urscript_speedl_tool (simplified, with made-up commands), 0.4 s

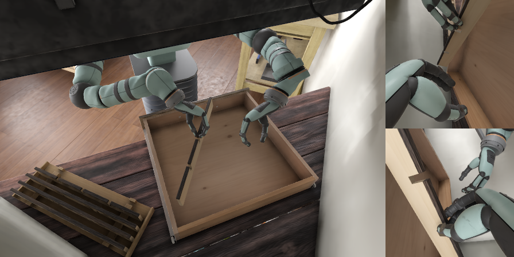R 2 508 409, 12 87 -49, 94 -25 -21, 4, tips 14 31 104, 19 47 105, 4 48 105. L 162 481 357, 4 84 -54, 96 12 26, 36, tips 13 -15 104, 18 -63 105, 4 -64 105. Base. Camera 1452, -3 76 65, 100 3 0

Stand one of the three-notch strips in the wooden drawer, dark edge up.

right: speedl(in_tool([0.071, 0.113, 0.002, -0.20, 0.13, -0.59]), a=5)
right: rq_move(255)
right: set_thumb([0.000, 0.000, 0.000])
right: set_index([0.000, 0.000, 0.000])
right: set_middle([0.000, 0.000, 0.000])
left: speedl(in_tool([0.000, 0.001, 0.000, 0.00, 0.00, 0.00]), a=5)
left: rq_move(140)
left: set_thumb([0.000, 0.000, 0.000])
left: set_index([0.000, 0.000, 0.000])
left: set_middle([0.000, 0.000, 0.000])
set_base([0.000, 0.000, 0.000])
